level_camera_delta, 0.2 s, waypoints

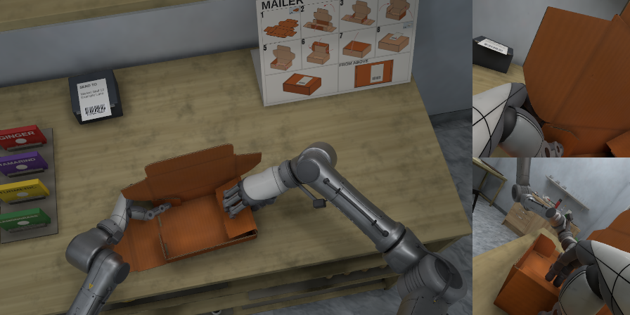R 14 1239 414, -34 94 -9, -90 -35 -26, 45, tips 14 20 134, 25 82 135, 7 82 135, -11 82 132. L -182 1256 449, 85 46 24, 24 6 -97, 2, tips 16 -34 133, 24 -52 135, 8 -51 136, -11 -51 130. Base. Camera 1298, 0 91 41, 100 0 0

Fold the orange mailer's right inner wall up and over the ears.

R498509501504500485498t500499500i500500500m500498500r500500500 L501508500500500501498t503471489i495519491m497511494r500500500 B500500500
